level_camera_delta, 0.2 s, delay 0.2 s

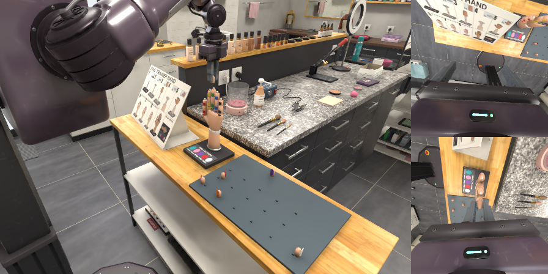R 28 270 900, 0 100 -1, 61 1 79, 16. L -246 159 984, 0 100 0, 71 0 -71, 110. Base. Camera 1437, 0 51 86, 100 -1 0

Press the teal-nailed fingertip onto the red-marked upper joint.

R474517537501529499484 L500500501 B500500500
